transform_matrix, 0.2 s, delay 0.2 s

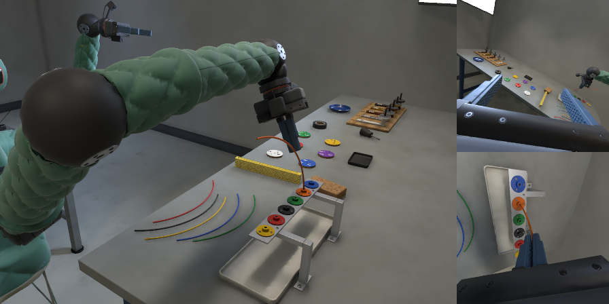R 489 -712 1086, -10 -50 -86, 35 -83 44, 3. L 706 59 1256, 47 -88 -7, -87 -48 15, 110. Camera -203 -1061 1408, 72 56 -41, 62 -78 2
right matrix: 0.933 0.346 -0.100 0.489 0.254 -0.829 -0.498 -0.712 -0.255 0.439 -0.862 1.086; gripper: 0.003
left matrix: 0.170 -0.866 0.471 0.706 0.010 -0.476 -0.879 0.059 0.985 0.154 -0.072 1.256; gripper: 0.110

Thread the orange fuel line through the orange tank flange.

right matrix: 0.794 0.599 -0.104 0.503 0.406 -0.650 -0.642 -0.715 -0.452 0.468 -0.759 1.063; gripper: 0.000
left matrix: 0.169 -0.866 0.471 0.706 0.010 -0.476 -0.879 0.059 0.986 0.153 -0.071 1.255
